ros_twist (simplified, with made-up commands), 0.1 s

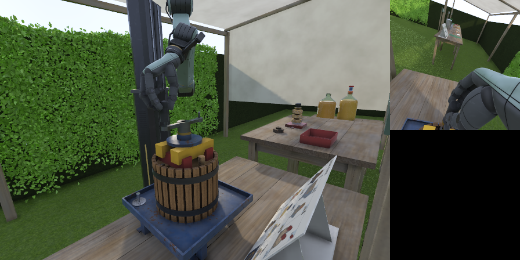R 182 -513 450, 19 -24 -95, -70 -71 3, 17, tips 20 38 148, 30 74 150, 8 74 149, -13 52 67. Base. Camera 412 -1020 519, -25 93 -26, 97 25 -3

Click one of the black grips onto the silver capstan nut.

twist: {linear: {x: 0.001, y: -0.002, z: -0.054}, angular: {x: 0.00, y: 0.00, z: 0.00}}
gripper: {position: 0.002}
thumb: {thumb_x: 0.001, thumb_y: 0.038, thumb_z: -0.022}
index: {index_x: -0.002, index_y: -0.024, index_z: -0.012}
middle: {middle_x: 0.003, middle_y: -0.016, middle_z: -0.013}
ring: {ring_x: 0.000, ring_y: 0.000, ring_z: 0.000}
cmd_vel: {linear: {x: 0.000, y: 0.000}, angular: {z: 0.00}}
